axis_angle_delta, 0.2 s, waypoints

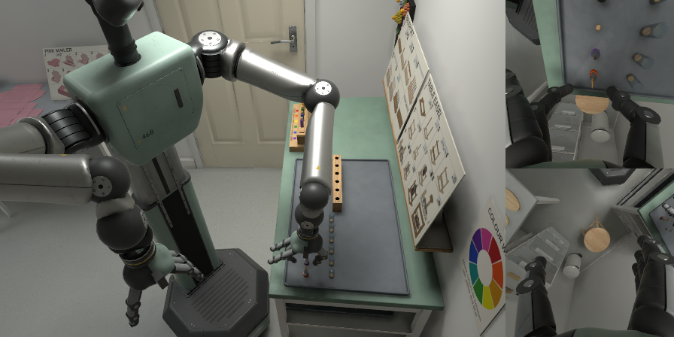R 489 -276 423, 0 0 -100, 0 100 0, 126, tips 0 -75 145, 23 74 147, 0 74 147, -23 74 147. L 518 117 91, -6 -4 -100, 79 61 -7, 47, tips 0 33 145, 23 -101 131, 0 -32 146, -23 -103 129. Base. Camera 932 -333 1114, -57 43 -70, 69 71 -12

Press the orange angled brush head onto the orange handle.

right position: 0.0 0.1 0.0
left position: 0.4 -0.3 -0.3; rotation: -0.49 -0.87 0.05 0.4; gripper: 4.8; thumb: 0.0 0.0 0.0; index: 0.0 -0.2 -0.2; middle: 0.0 0.0 0.0; ring: 0.0 0.0 0.0
base: 0.0 0.0 0.0
